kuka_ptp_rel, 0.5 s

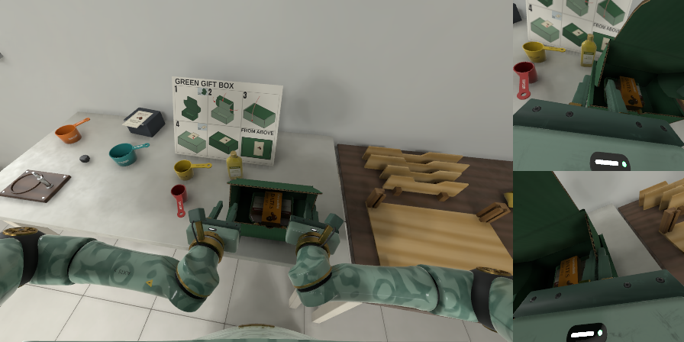R joints 33 34 -86 122 4 -121 139, 405 -146 987, 92 -20 -34, -24 -97 -8, 2. L joints 49 35 -102 126 1 -104 127, 400 78 1002, 92 -17 -34, -18 -98 0, 30. Torso joints 441. Base. Head 0 49. Camera 112 0 1475, 66 0 -75, 0 -100 0

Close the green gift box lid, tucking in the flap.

R: PTP_REL {A1 -0.08, A2 0.05, A3 -0.15, A4 -0.15, A5 -0.20, A6 0.13, A7 0.17}
R: GRIP(3.7)
L: PTP_REL {A1 27.10, A2 18.77, A3 -21.12, A4 9.10, A5 -11.89, A6 36.38, A7 -29.86}
L: GRIP(36.6)
SET_torso({t1 1.4})
